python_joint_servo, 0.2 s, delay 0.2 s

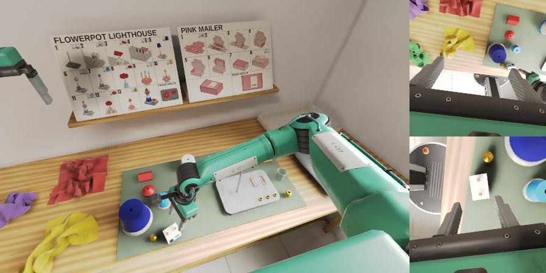R joints 73 26 -106 112 -106 58 -23, 408 9 905, -13 30 -95, 93 36 -2, 56. L joints 120 48 -106 86 109 -98 37, 626 329 1306, 0 0 -100, 0 -100 0, 110. Torso joints 763. Base. Head -15 44. Camera 136 -20 1558, 70 -19 -69, -26 -97 0
right.servo_j([1.269, 0.457, -1.849, 1.954, -1.847, 1.005, -0.401])
right.gripper.move(0.056)
left.servo_j([2.099, 0.834, -1.857, 1.508, 1.910, -1.705, 0.647])
left.gripper.move(0.110)
torso.move(0.763)
base.move(0.000, 0.000, 0.000)
head.move(-0.259, 0.763)

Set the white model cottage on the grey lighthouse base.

right.servo_j([1.198, 0.416, -1.876, 1.891, -1.944, 0.951, -0.351])
left.servo_j([2.100, 0.833, -1.857, 1.507, 1.911, -1.706, 0.646])
